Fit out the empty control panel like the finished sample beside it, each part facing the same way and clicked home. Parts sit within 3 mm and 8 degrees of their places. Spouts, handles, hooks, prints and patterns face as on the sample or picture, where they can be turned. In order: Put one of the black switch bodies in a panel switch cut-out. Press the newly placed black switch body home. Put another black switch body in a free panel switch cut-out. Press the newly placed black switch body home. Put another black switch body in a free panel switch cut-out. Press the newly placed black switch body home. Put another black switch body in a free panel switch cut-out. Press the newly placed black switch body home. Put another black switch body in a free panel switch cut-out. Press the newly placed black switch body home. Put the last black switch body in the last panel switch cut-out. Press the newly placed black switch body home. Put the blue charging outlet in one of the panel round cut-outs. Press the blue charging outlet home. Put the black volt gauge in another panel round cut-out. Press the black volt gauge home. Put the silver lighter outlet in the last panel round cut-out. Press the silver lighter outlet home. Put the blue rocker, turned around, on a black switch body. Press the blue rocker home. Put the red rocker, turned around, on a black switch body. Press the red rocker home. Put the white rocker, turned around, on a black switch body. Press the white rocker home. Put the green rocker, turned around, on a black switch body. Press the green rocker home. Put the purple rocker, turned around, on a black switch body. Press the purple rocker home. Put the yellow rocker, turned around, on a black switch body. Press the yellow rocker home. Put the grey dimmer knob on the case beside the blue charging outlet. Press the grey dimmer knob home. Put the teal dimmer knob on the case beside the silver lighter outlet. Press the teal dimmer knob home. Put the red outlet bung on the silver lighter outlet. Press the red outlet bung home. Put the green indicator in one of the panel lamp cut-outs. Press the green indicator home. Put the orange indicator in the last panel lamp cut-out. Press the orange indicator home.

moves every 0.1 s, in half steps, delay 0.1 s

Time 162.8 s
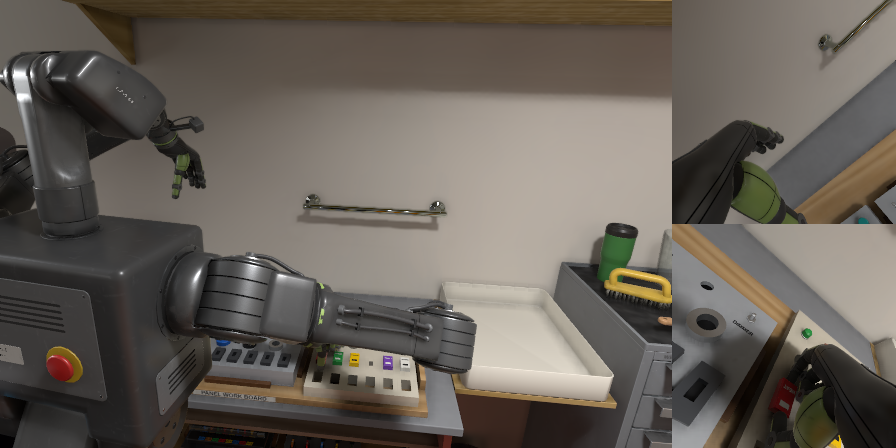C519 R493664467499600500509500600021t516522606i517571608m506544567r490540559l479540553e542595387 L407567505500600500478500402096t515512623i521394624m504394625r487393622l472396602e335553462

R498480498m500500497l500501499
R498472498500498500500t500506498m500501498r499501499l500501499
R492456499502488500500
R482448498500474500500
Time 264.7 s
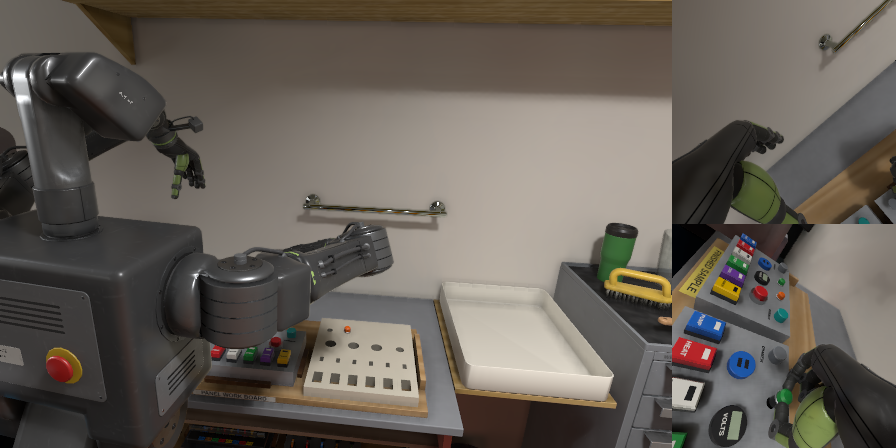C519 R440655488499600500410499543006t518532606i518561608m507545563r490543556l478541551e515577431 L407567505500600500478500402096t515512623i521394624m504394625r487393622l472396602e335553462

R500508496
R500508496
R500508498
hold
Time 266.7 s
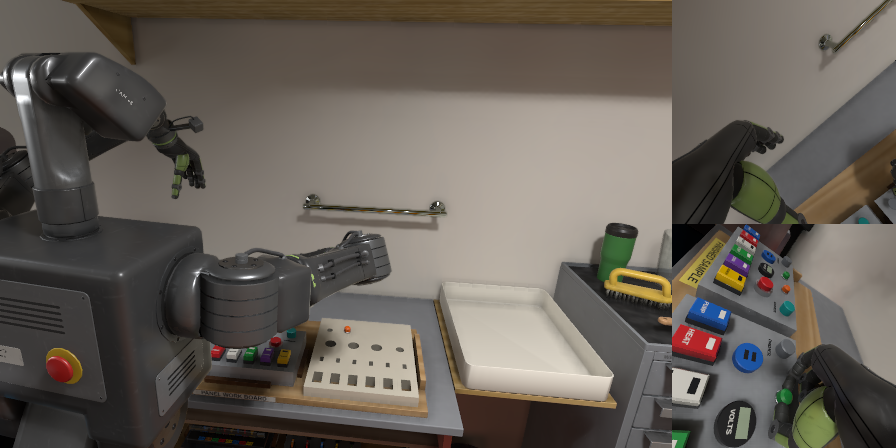C519 R440660488498600501410498543007t518531606i519561608m507545563r490543556l478541551e514581431 L407567505500600500478500402096t515512623i521394624m504394625r487393622l472396602e335553462

Rt500496500
Ri499504500m500500501r500500501l500500501
Ri499503500
hold
R500496498t500501500
R500492498
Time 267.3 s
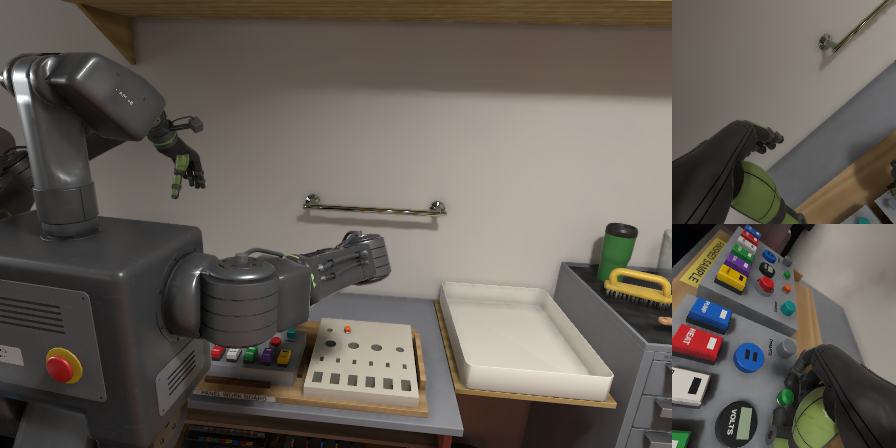C519 R440660488499600500410499543015t518526607i518567608m507545564r490543557l478541551e514581431 L407567505500600500478500402096t515512623i521394624m504394625r487393622l472396602e335553462

R500480498m500499502r500499501l500499501
R498470498i500499500m500499505r500498503
R490474503m500500506r500499503l501498504e491482509
R480488504498500498500m500500506r500499507l501499506e481488514
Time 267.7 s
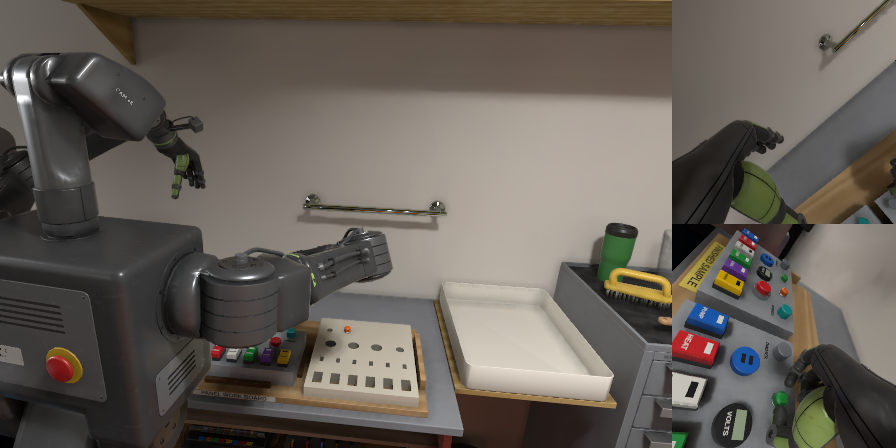C519 R440657488499600501410498543014t518527607i518568608m507544566r490542558l478541552e515579431 L407567505500600500478500402096t515512623i521394624m504394625r487393622l472396602e335553462

R480498504m500500505l501499505
R488508501m500499504l501500504
R496514500r500500502
R500520496
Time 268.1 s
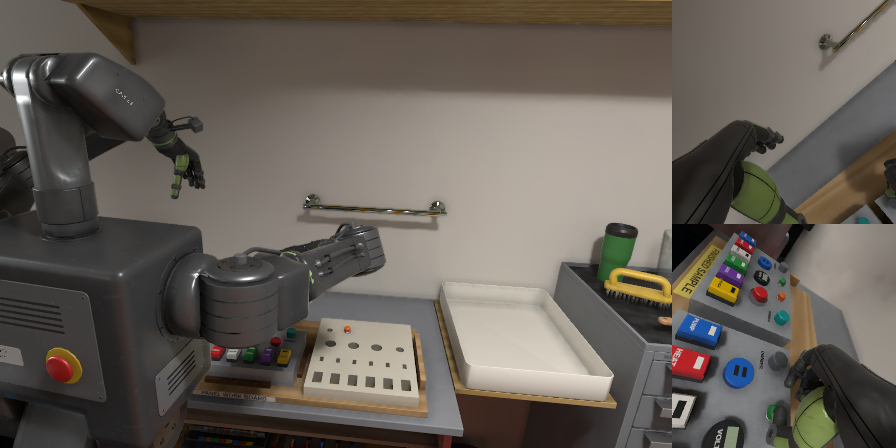C519 R437656489500600499410500543013t518528607i518567608m507544573r490541565l479539558e511578434 L407567505500600500478500402096t515512623i521394624m504394625r487393622l472396602e335553462

R501524494
R501530494t500499502
R500532496t500498503
R499530494
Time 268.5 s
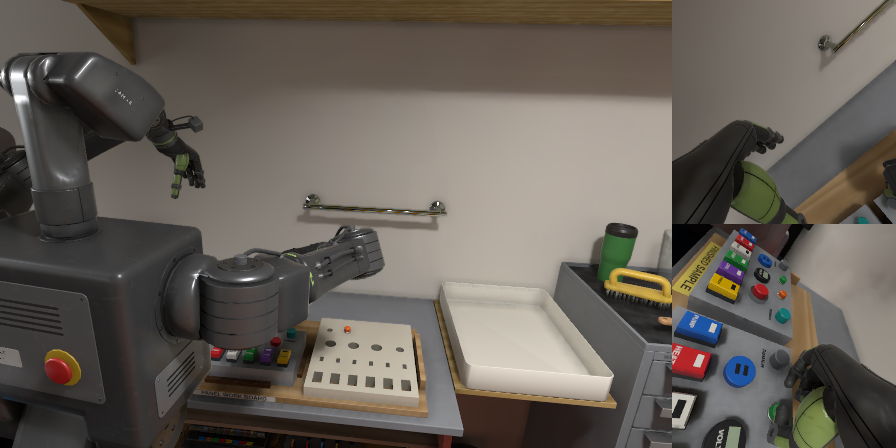C519 R437658489500600500410499544011t517529603i518567608m507543574r490541566l479539560e511579434 L407567504500600500478500402096t515512623i521394624m504394625r487393622l472396602e335553462

R498530494t500497505
R497530492t500496506
hold
Rt500495507
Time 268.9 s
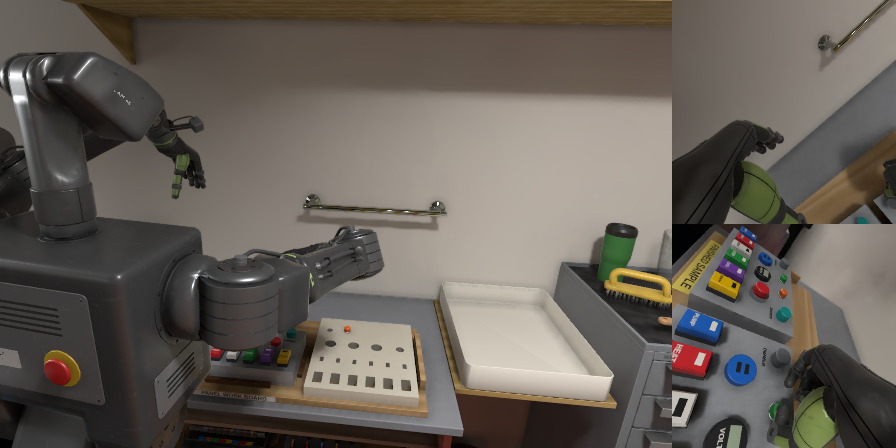C519 R437658489500600500410500544011t517529602i518567608m507543574r490541566l479539560e511580434 L407567504500600500478500402096t515512623i521394624m504394625r487393622l472396602e335553462

Rt500495508
R499530494t500495508
Rt500495508
R499528494t500494508
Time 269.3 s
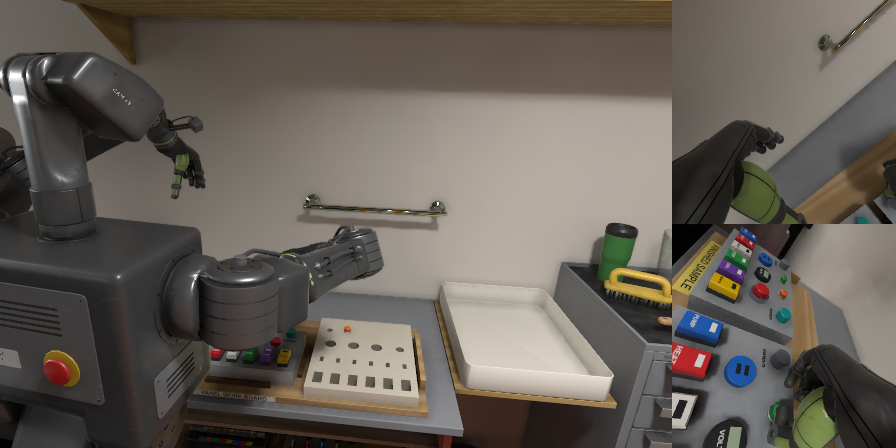C519 R437658489500600500410500544012t517529603i518567608m507543574r490541566l479539560e511579434 L407567504500600500478500402096t515512623i521394624m504394625r487393622l472396602e335553462

R499508494
R505486494t501494508
R532478497t501494506e527488484
R560474501
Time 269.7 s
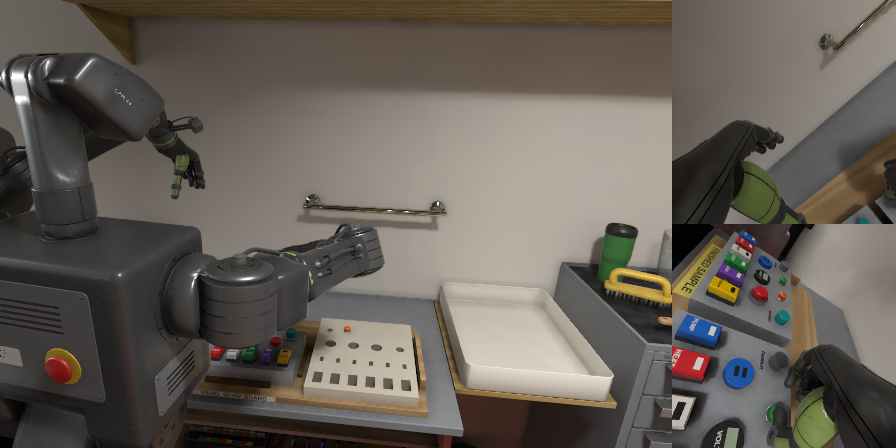C519 R437656489500600499410501543015t517525611i518567608m507543574r490541566l479539560e511578434 L407568506500600500478500402096t515512623i521394624m504394625r487393622l472396602e335553462

R589478503t500502497
R611488507t500504495
R619496510t500504495e543518460
R615498512e533514465
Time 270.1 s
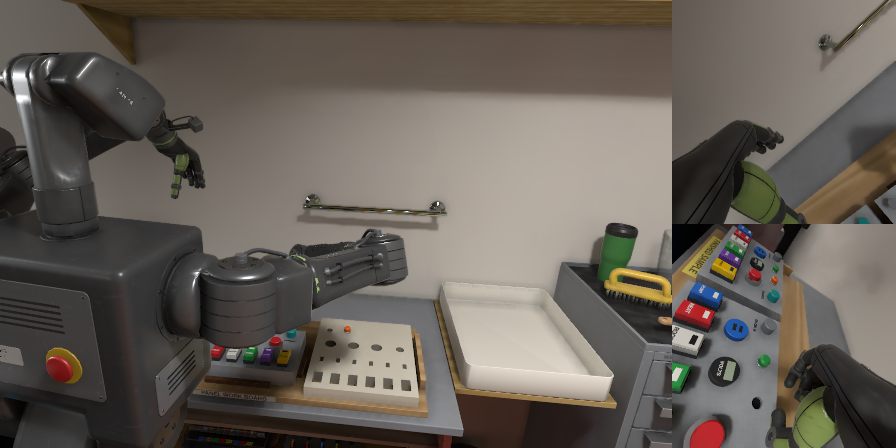C519 R458652491499600500410500543015t517526608i518567608m507543574r490541566l479539560e522579426 L407567505500600500478500402096t515512623i521394624m504394625r487393622l472396602e335553462

R616498514e524514474
R618498514e518516476
R615498512e511514485
R613498511e503512492
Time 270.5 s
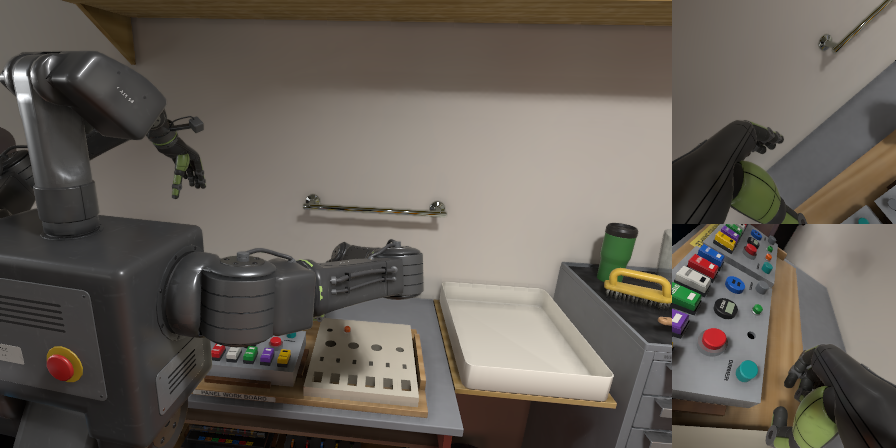C519 R484652496499600500410499543013t518527606i518567608m507543574r490541566l479539560e528582419 L407567505500600500478500402096t515512623i521394624m504394625r487393622l472396602e335553462

R607506511e492514503
R595514510
R563524507
R532526503
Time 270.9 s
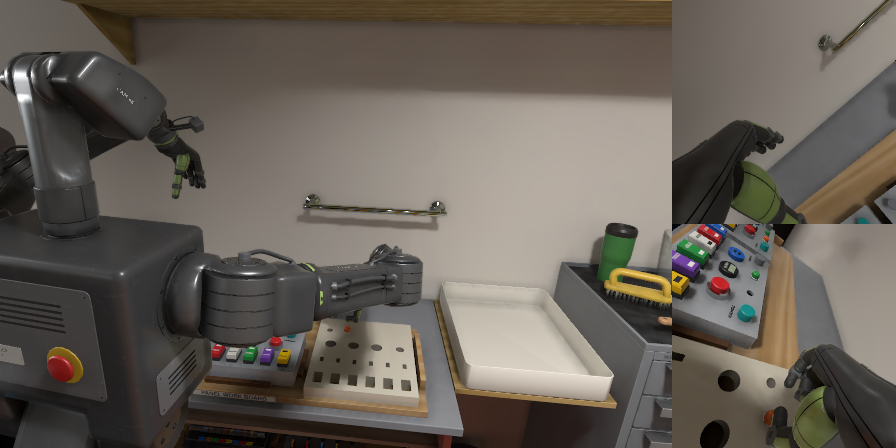C519 R507655499499600500410499543013t517527606i518567608m507543574r490541566l479539560e528585419 L407567505500600500478500402096t515512623i521394624m504394625r487393622l472396602e335553462

R510516499
hold
hold
hold
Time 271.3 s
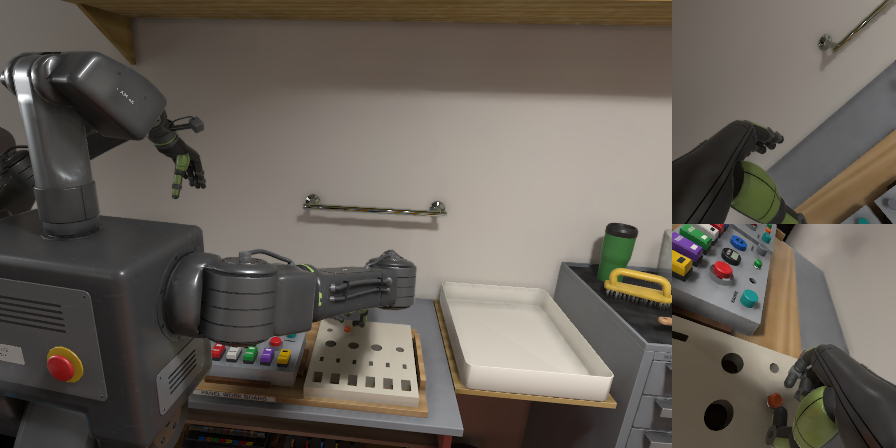C519 R509658499499600500410499543013t517527606i518567608m507543574r490541566l479539560e525588420 L407567505500600500478500402096t515512623i521394624m504394625r487393622l472396602e335553462

R498510498
R498522498
R498526498
R500520498
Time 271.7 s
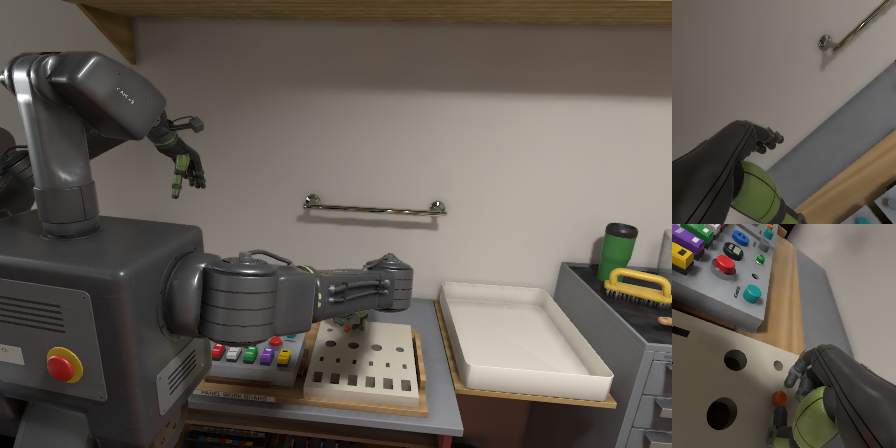C519 R509662499499600500410499543013t517527606i518567608m507543574r490541566l479539560e524589421 L407567505500600500478500402096t515512623i521394624m504394625r487393622l472396602e335553462

R498510496
hold
hold
hold
hold
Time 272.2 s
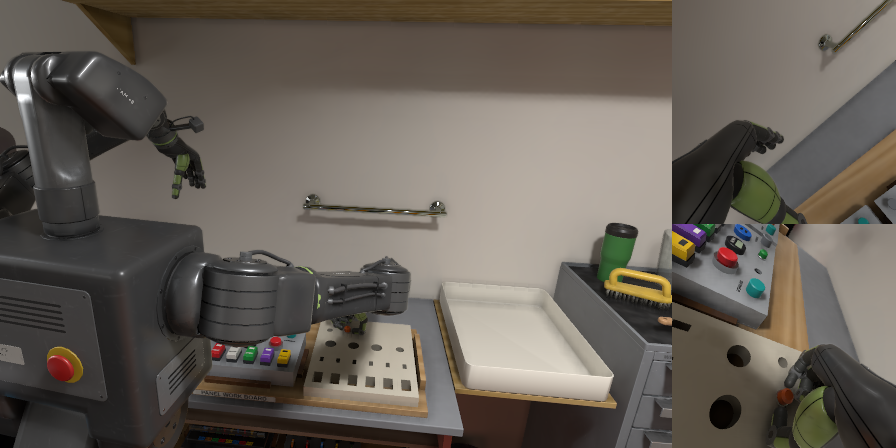C519 R509664499499600500410499543013t517527606i518567608m507543574r490541566l479539560e523591422 L407567505500600500478500402096t515512623i521394624m504394625r487393622l472396602e335553462

hold
Rt500503500i500495500
hold
Rt500503500i500495500
Rt500503500i501495500
Rt500503500i501495500
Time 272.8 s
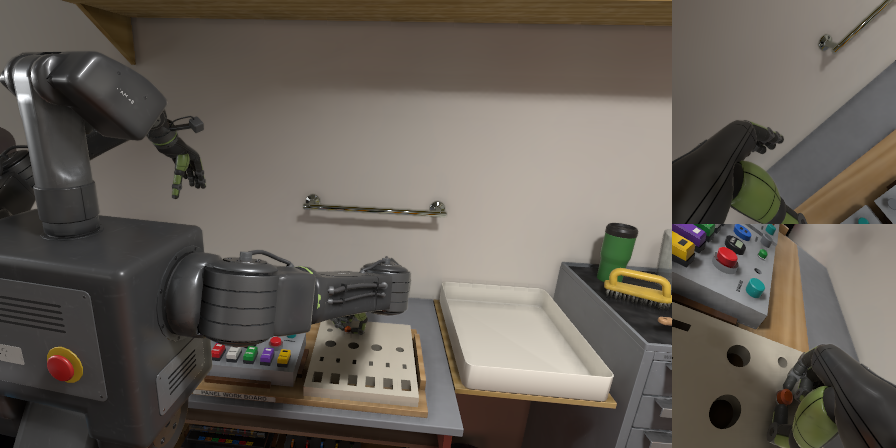C519 R509664499499600500410499543008t518530606i518562608m507543574r490541566l479539560e523591422 L407567505500600500478500402096t515512623i521394624m504394625r487393622l472396602e335553462

Rt500503500i500500499
Rt500500499i500498498
Rt501502498i501495497m500500498r500500498l500500498
Rt501505497i502492496m500500497r500500497
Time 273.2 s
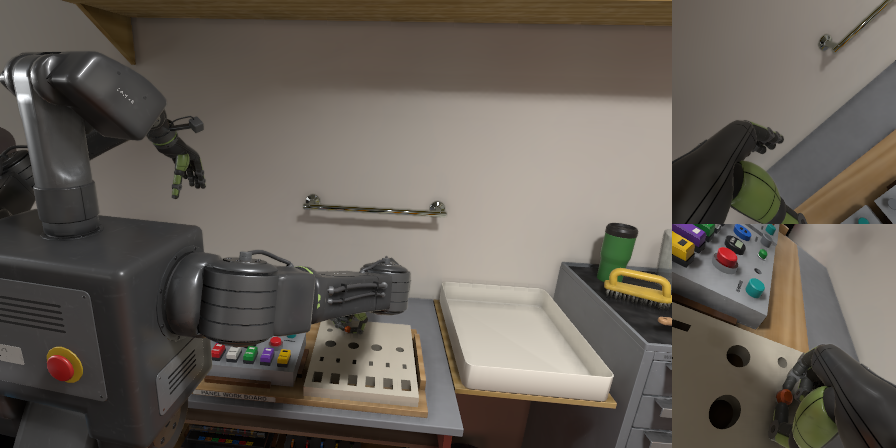C519 R509664499499600500410499543006t517531606i518561608m507543574r490541566l479539559e523591422 L407567505500600500478500402096t515512623i521394624m504394625r487393622l472396602e335553462

Rm500500497l501500497
Rt500506497i501491496m500500497r500500497
Rm500500497r500500497l501500498
Rm500500497r500500497l500500498
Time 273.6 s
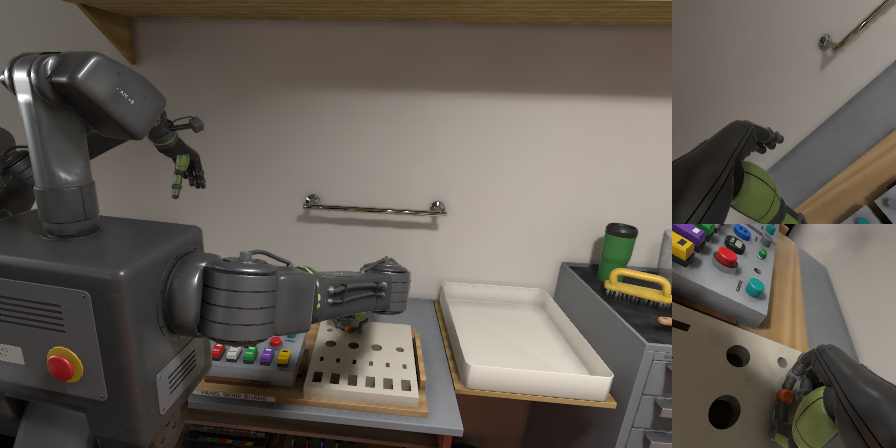C519 R509664499499600500410499543006t518532606i518561608m507543570r490541562l479539556e523591422 L407567505500600500478500402096t515512623i521394624m504394625r487393622l472396602e335553462

Rm500500497r500500497l500500498
hold
R500494498m500500497r500501497l500501498
R500484498
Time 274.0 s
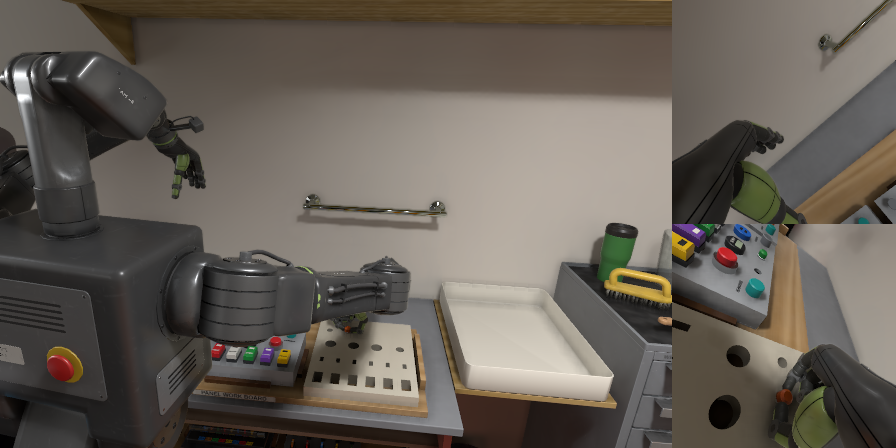C519 R509664499499600500410499543006t518532606i518561608m507543566r490541559l479539554e523591422 L407567505500600500478500402096t515512623i521394624m504394625r487393622l472396602e335553462

R500472496
R500460496m500501498r499501498l500501498
R492452495
R481442494e519464490
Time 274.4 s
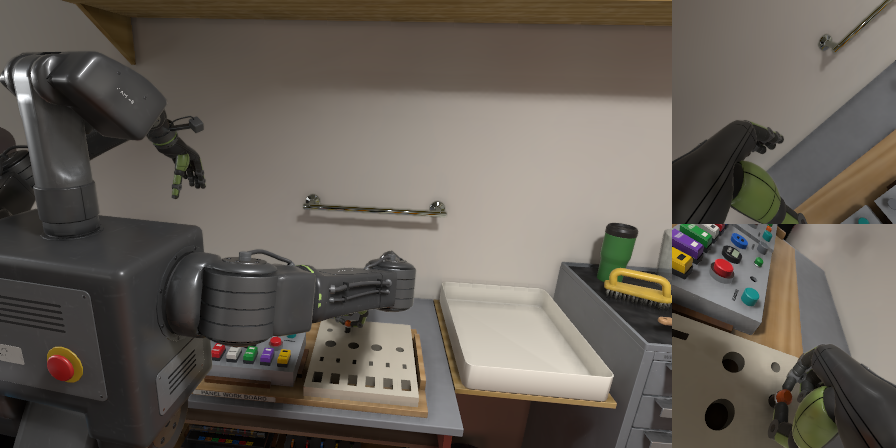C519 R509658499500600500410500543006t518532606i518561608m507544564r490542556l478541552e525589420 L407567505500600500478500402096t515512623i521394624m504394625r487393622l472396602e335553462

R455446488e521462488
R418458483e517470489
R392474477e511482489
R383488474e502488500
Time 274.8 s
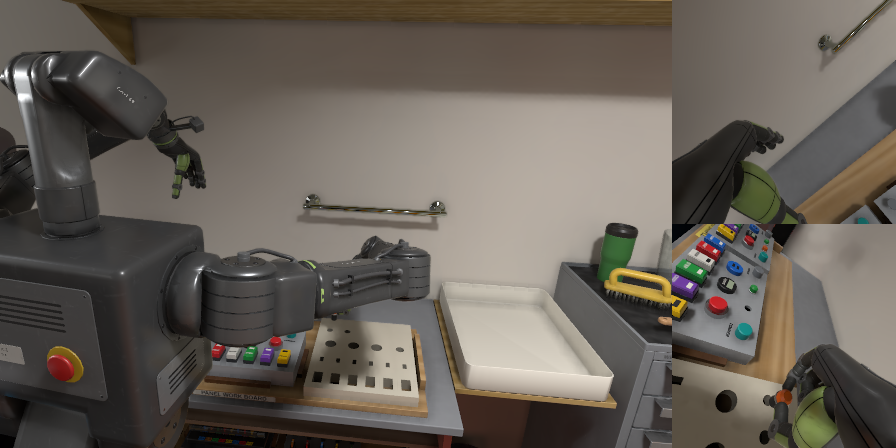C519 R496648496500600500410500543006t518532606i518561608m507544563r490542556l478541551e530581417 L407567505500600500478500402096t515512623i521394624m504394625r487393622l472396602e335553462

R381496474e491488515
R381498474e486486519
R386502476e476490530
R392510475e472496530
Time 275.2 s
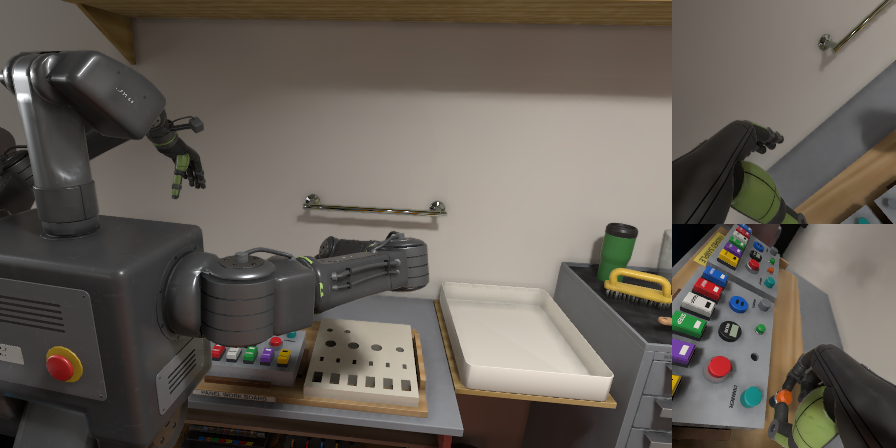C519 R471647490500600500410500543006t518532606i518561608m507544563r490542556l478541551e530577418 L407567505500600500478500402096t515512623i521394624m504394625r487393622l472396602e335553462

R414518479e472500528
R449524486
R477522494
R494510497
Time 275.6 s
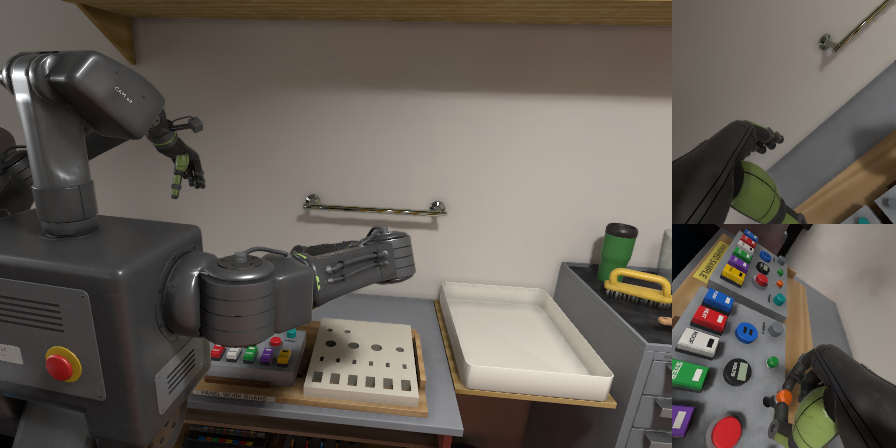C519 R455652487500600499410500543006t518532606i518561608m507544563r490542556l478541551e524577424 L407567505500600500478500402096t515512623i521394624m504394625r487393622l472396602e335553462

hold
hold
hold
hold
R498504498502500500500
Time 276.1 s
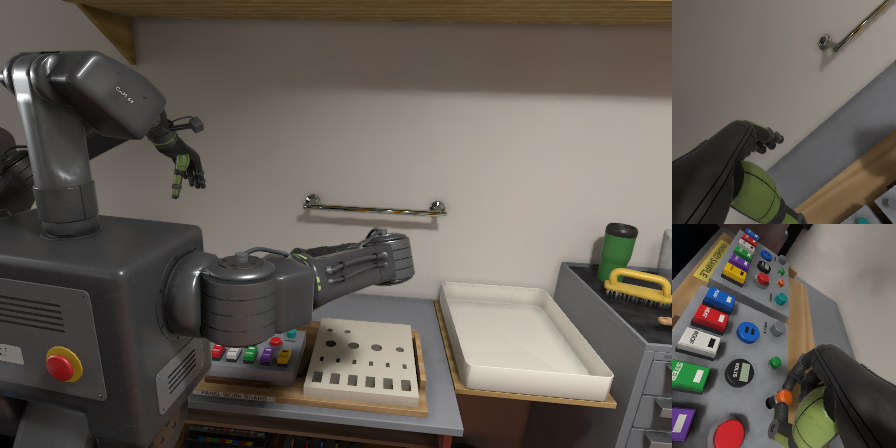C519 R455653486499600500410500543006t518532606i518561608m507544563r490542556l478541551e524578424 L407567505500600500478500402096t515512623i521394624m504394625r487393622l472396602e335553462

R498510498504500500500
R500512498
R500508498
R500508498
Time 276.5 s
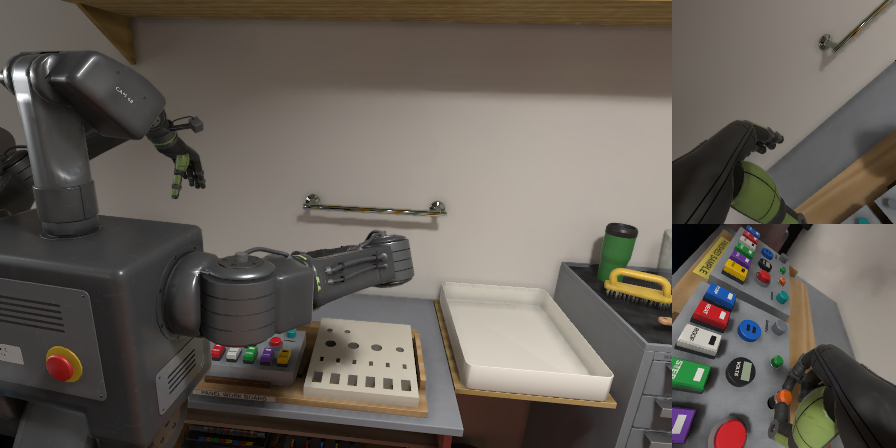C519 R455655487500600501410499543006t518532606i518561608m507544563r490542556l478541551e524579424 L407567505500600500478500402096t515512623i521394624m504394625r487393622l472396602e335553462

R500508498
hold
hold
hold
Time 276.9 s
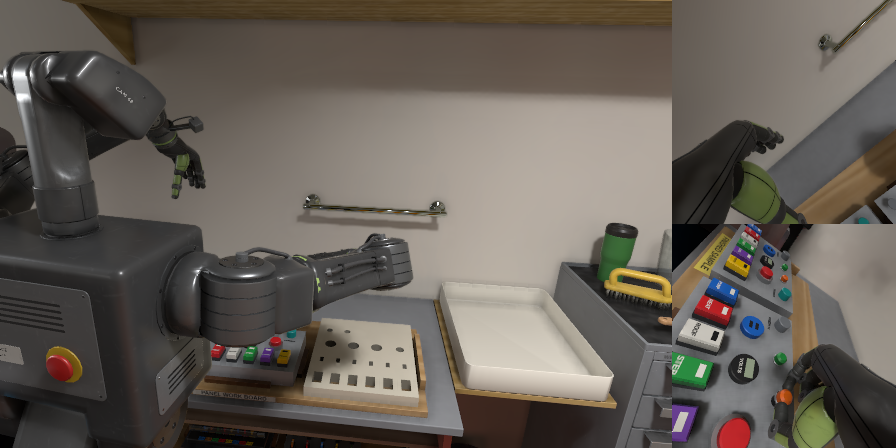C519 R455657487499600501410499543006t518532606i518561608m507544563r490542556l478541551e523580424 L407567505500600500478500402096t515512623i521394624m504394625r487393622l472396602e335553462

hold
R500498498
hold
R500504498
R500510498
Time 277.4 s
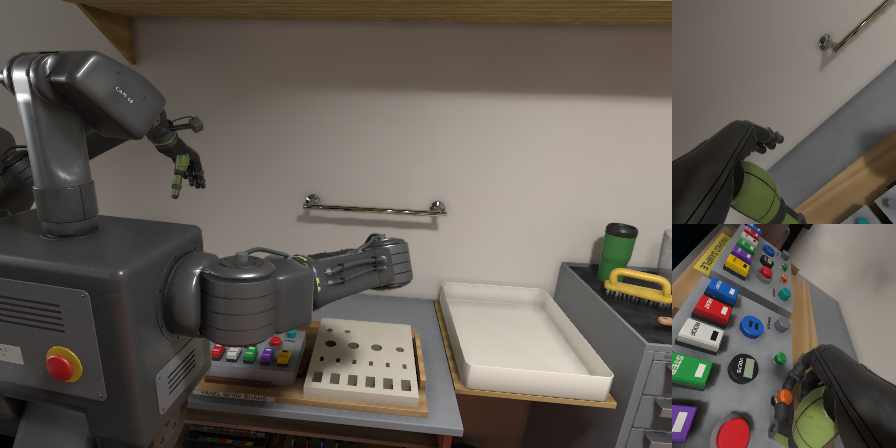C519 R455657487499600501410499543006t518532606i518561608m507544563r490542556l478541551e523580424 L407567505500600500478500402096t515512623i521394624m504394625r487393622l472396602e335553462

R500512498
R500510498
R500506498
hold
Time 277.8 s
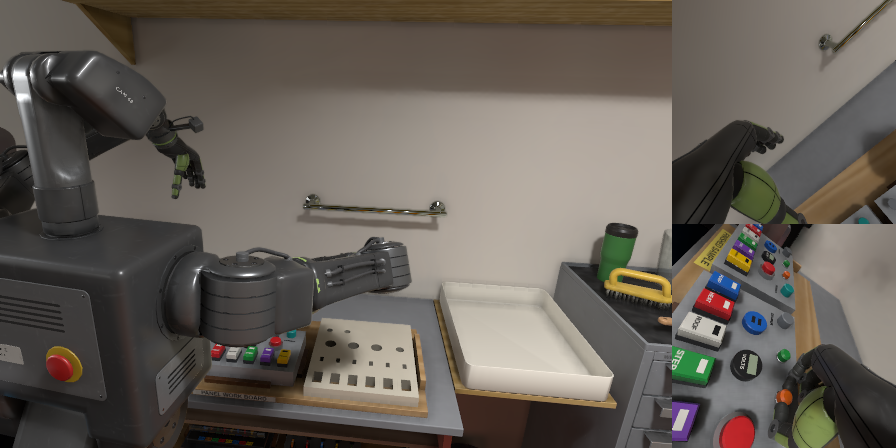C519 R455660487499600501410499543006t518532606i518561608m507544563r490542556l478541551e523582424 L407567505500600500478500402096t515512623i521394624m504394625r487393622l472396602e335553462

Rt499505497m500501500r500501500l500501500
hold
Rt499504498i501493497
Rt500501499i501497499m500499500l500499500
Rt500499500i500501500r500499500
Rt500496500i500503500
Rt500494502i499505500
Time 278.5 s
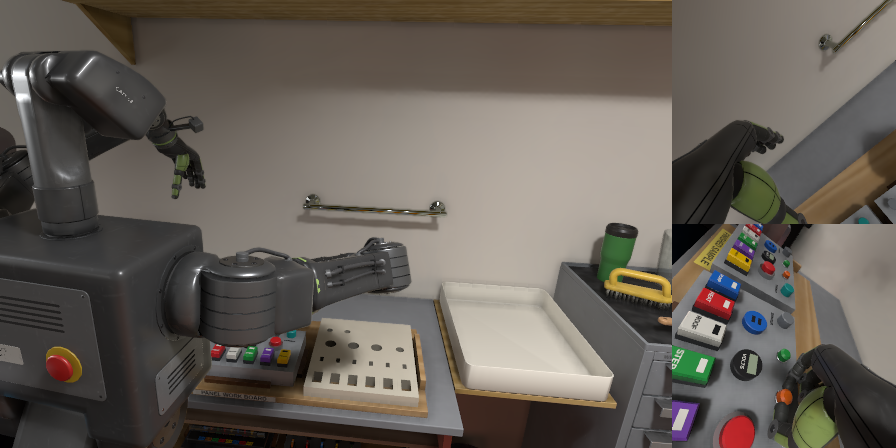C519 R455660487499600501410499543007t518531606i518561608m507544563r490542556l478541551e523582424 L407567505500600500478500402096t515512623i521394624m504394625r487393622l472396602e335553462

Rt500496500
Rt499499500i499503500m500499505r500499504l500500503
Ri500501499m500498507l501499503
Rm500499507r500499507l502497504
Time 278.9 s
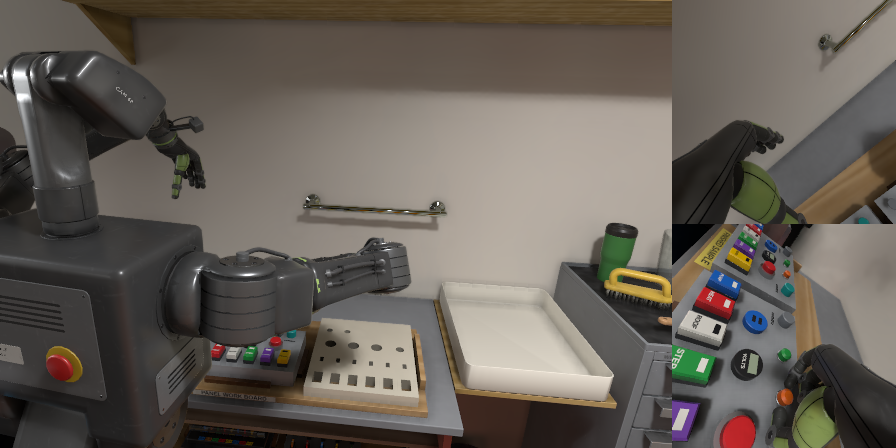C519 R455660487499600501410499543013t518527607i517566608m507543566r490541558l477541553e523582424 L407567505500600500478500402096t515512623i521394624m504394625r487393622l472396602e335553462

Rm500501506l501498503
R498494498r500500504l501499503
R498480498m500501503r500500502
R498470498r500500502l500500502
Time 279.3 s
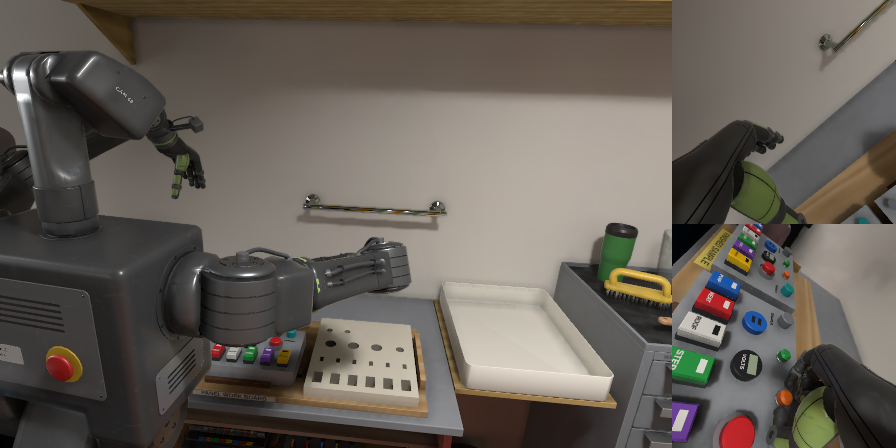C519 R455659487499600501410499543013t517527607i517566608m507544573r490540564l479538557e523582424 L407567505500600500478500402096t515512623i521394624m504394625r487393622l472396602e335553462

R490476501
R480488504498500500500
R482498505r500500501l500501501e481498518
R488506503498500500500
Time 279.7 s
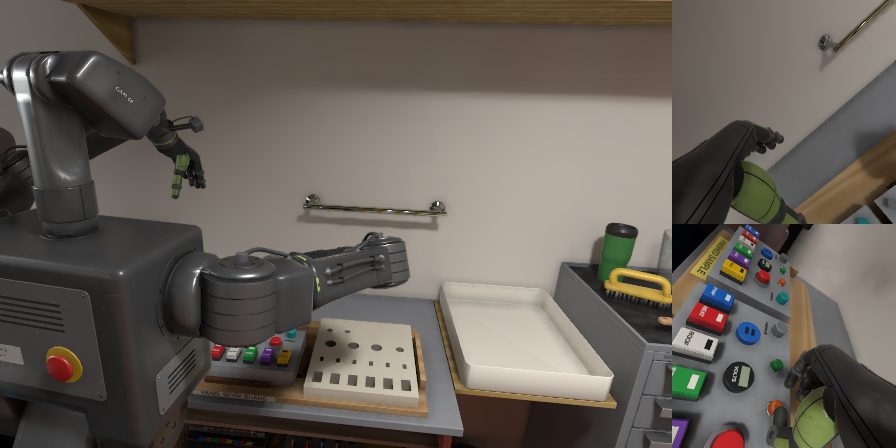C519 R452655488499600500410499543013t517527607i517566608m507544574r490540566l478538558e522580425 L407567505500600500478500402096t515512623i521394624m504394625r487393622l472396602e335553462

R494514499
R498522496l501500501
R502524496
R501530494
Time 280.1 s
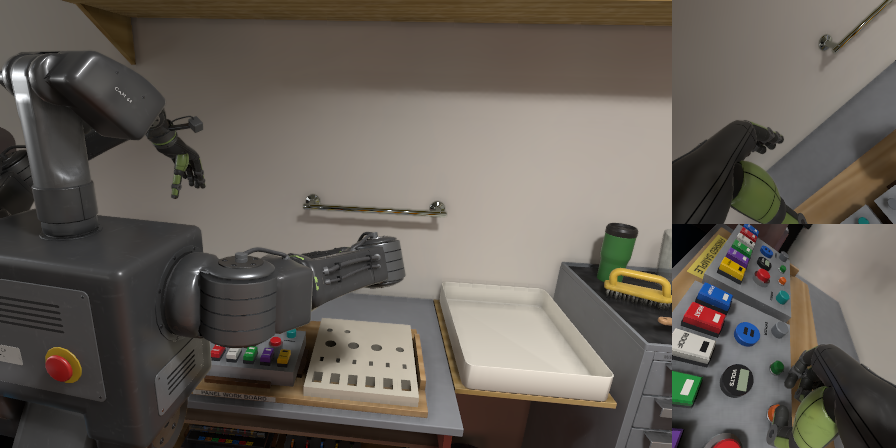C519 R451657488499600500410499543012t517528604i517566608m507544574r490540566l479539559e520580427 L407567504500600500478500402096t515512623i521394624m504394625r487393622l472396602e335553462

R499530494
R498530494t501498504
R498530494t501497505
R497530492t500497506
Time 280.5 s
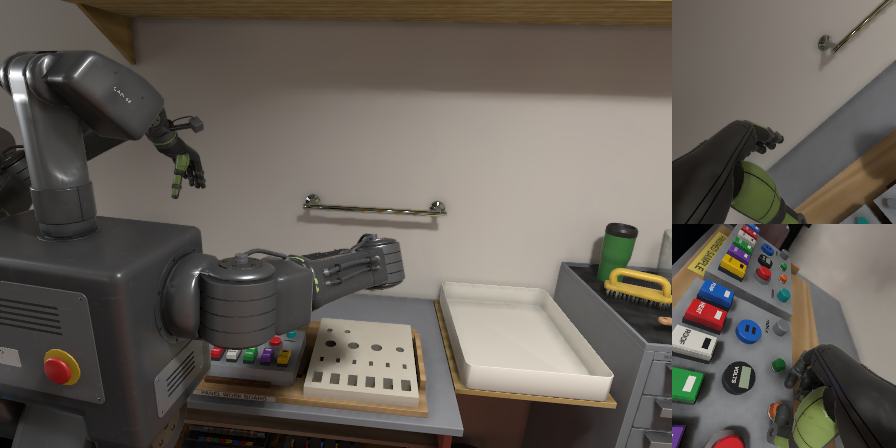C519 R452658488500600500410500544011t518529602i517566608m507544574r490540566l479539560e520581427 L407567504500600500478500402096t515512623i521394624m504394625r487393622l472396602e335553462

Rt500496507
hold
Rt500495508
hold
R497528492t499487508i499506500
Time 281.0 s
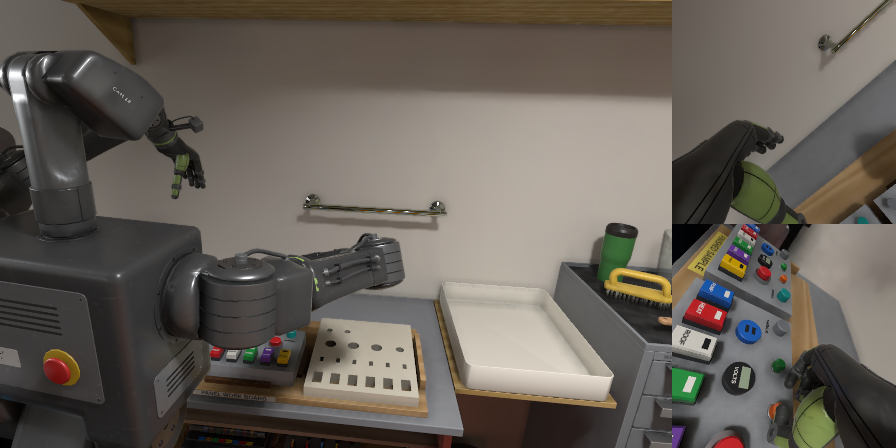C519 R452658488500600501410500544011t517529603i517566608m507544574r490540566l479539560e520581427 L407567504500600500478500402096t515512623i521394624m504394625r487393622l472396602e335553462

R499508492t499476511i498517508
R501482492t498469516i498521516
R513456491498502502500t497465515e519468488
R529440486500506502500t498475509e528460480
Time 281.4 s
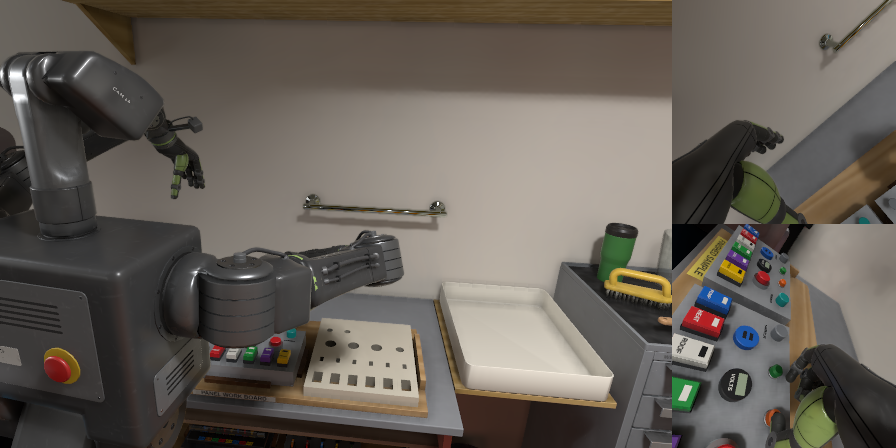C519 R450655488500600500410500543033t516516614i515583618m507544574r490540566l479539560e520579427 L406567505500600500478500402096t515512623i521394624m504394625r487393622l472396602e335553462

R558432479502516502500t500500503e548460456
R590446470502526500500t501511501e563462436
R610472467500532500500e564476424
R616490466498534502500t501505499e556492421
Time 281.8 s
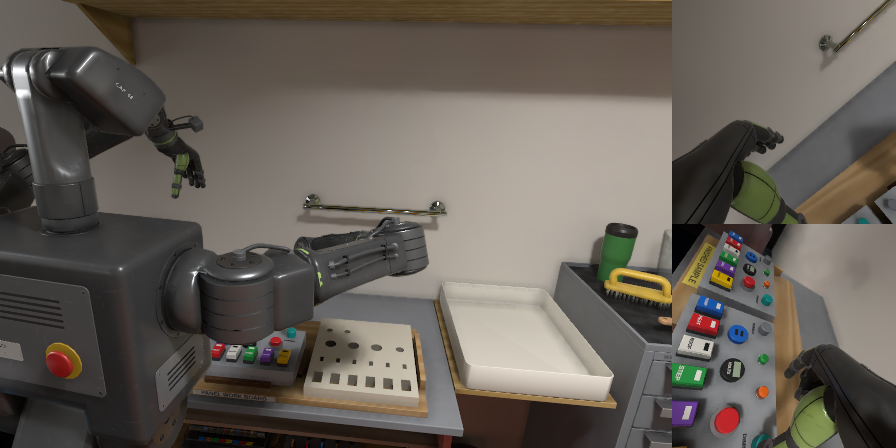C519 R463643485500600501415500553053t514499624i515589624m507544574r490540566l479539560e531570418 L407567505500600500478500402096t515512623i521394624m504394625r487393622l472396602e334552462

R614496470500532500500t499502500e548494422
R604502471500530500500t499501500e536498431
R576502478500522500500e524500450
R549502486500514498500t501500500
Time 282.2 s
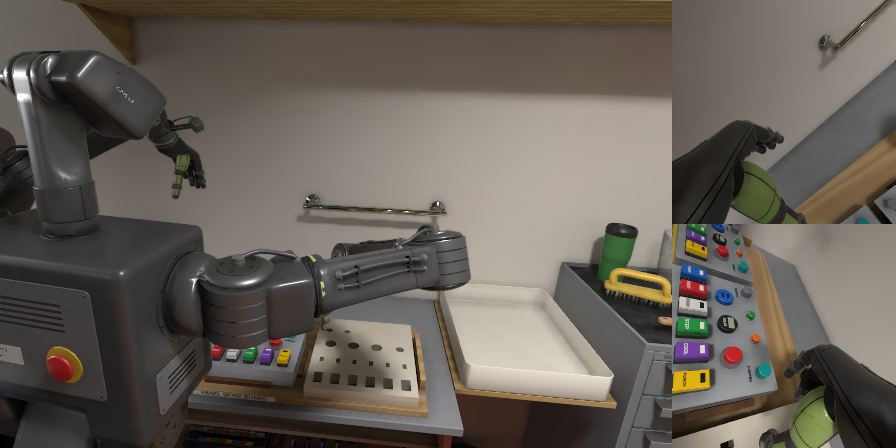C519 R488642478499600500431499573048t514504624i515589624m507544574r490540566l479539560e542568400 L407567505500600500478500402096t515512623i521394624m504394625r487393622l472396602e335553462

R521504492498508498500
hold
R498498498500500500500
hold
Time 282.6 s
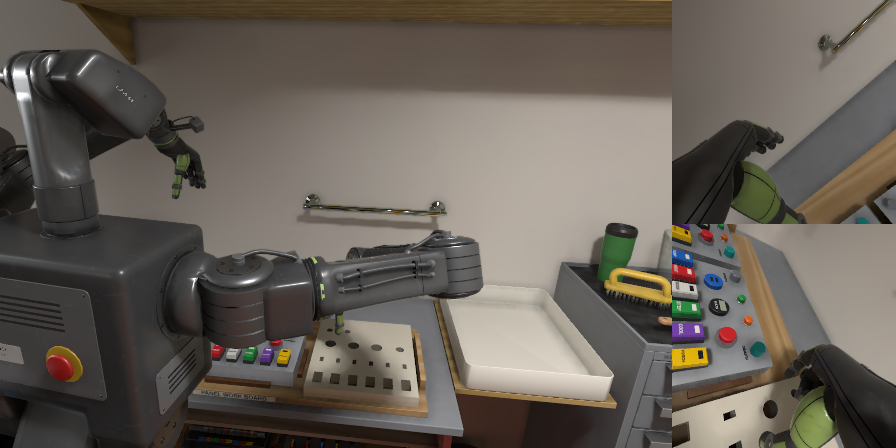C519 R495643477499600500437500577047t515504624i515589624m507544574r490540566l479539560e544568396 L407567505500600500478500402096t515512623i521394624m504394625r487393622l472396602e335552462

hold
hold
hold
hold
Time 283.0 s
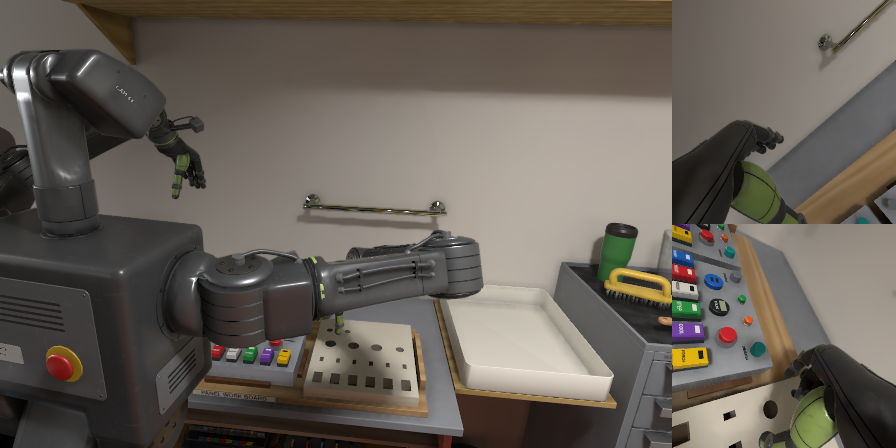C519 R495643477499600500437499577047t515504624i515589624m507544574r490540566l479539560e544568395 L407567505500600500478500402096t515512623i521394624m504394625r487393622l472396602e335552462

hold
hold
hold
hold
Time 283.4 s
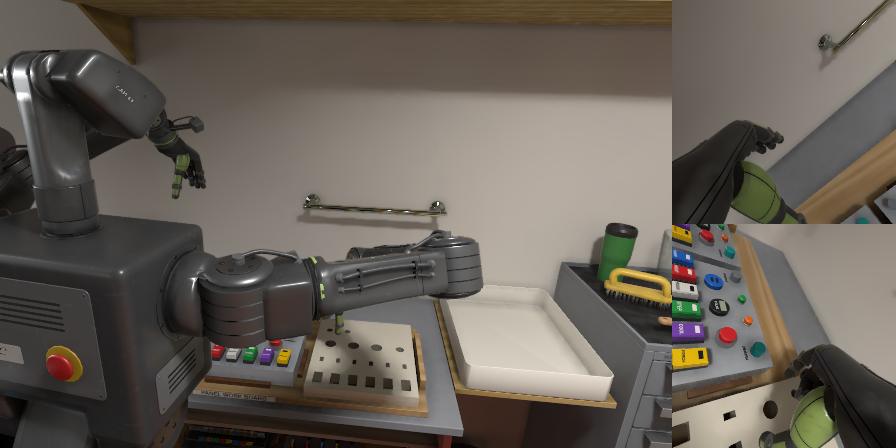C519 R495643477499600500436499577047t515504624i515589624m507544574r490540566l479539560e544568395 L407567505500600500478500402096t515512623i521394624m504394625r487393622l472396602e335552462

done
